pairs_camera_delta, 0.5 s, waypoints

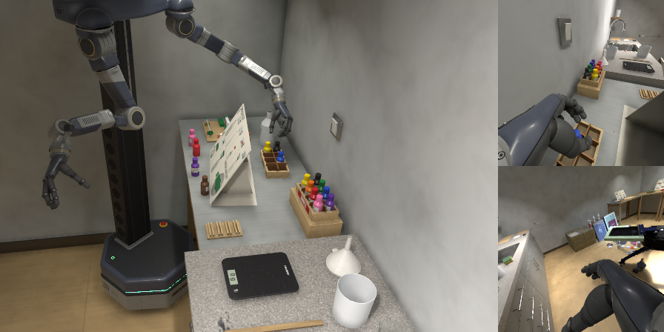R -561 88 1337, 61 79 2, -53 43 -73, 96, tips 15 -12 123, 21 106 124, 4 106 125, -13 107 122, -28 104 102. L 121 -150 1887, -41 91 3, -77 -36 52, 32, tips 15 -23 124, 24 -70 125, 7 -70 125, -10 -40 66, -22 -39 60. Base. Camera 1067, 6 -84 -54

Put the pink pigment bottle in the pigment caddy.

R: position x=-1 y=-1 z=+0 thumb thumb_x=+0 thumb_y=+0 thumb_z=+0 | L: position x=-75 y=-115 z=-40 rotation rx=-10.0 ry=+26.5 rz=+15.8 grip=+8 thumb thumb_x=+0 thumb_y=+4 thumb_z=+0 index index_x=+0 index_y=-4 index_z=+0 middle middle_x=+0 middle_y=-4 middle_z=+0 ring ring_x=+0 ring_y=+0 ring_z=+0 little little_x=+0 little_y=+0 little_z=+0 | base forward=+0 left=+0 turn_left=+0.0
